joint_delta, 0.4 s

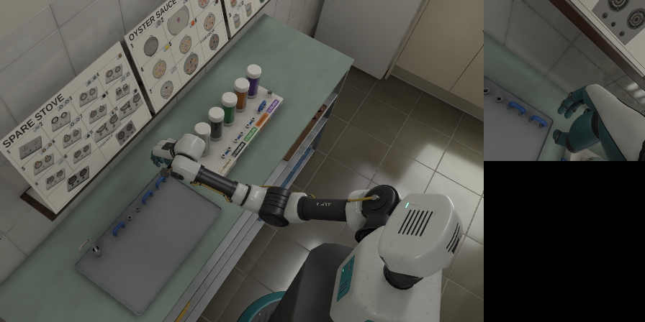R joints 44 6 60 -6 -68 16, 661 -317 167, 0 0 -100, 95 -31 0, 28, tips 15 25 124, 24 68 125, 6 68 125, -10 40 66, -21 39 59. Torso joints 452. Base. Camera 297 361 1485, 8 -51 -86, -96 -28 8

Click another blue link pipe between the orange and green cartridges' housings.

R499505500506501498500t500500500i499501500r500500499l500500500 B547603499
